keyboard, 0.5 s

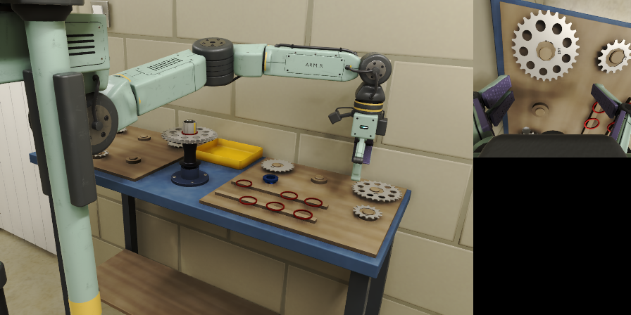R 306 358 898, -1 100 -1, -37 -1 -93, 120. Base. Camera 424, 1 35 94, 100 -3 0

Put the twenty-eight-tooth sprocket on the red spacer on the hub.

> d43 f24 s7 q1
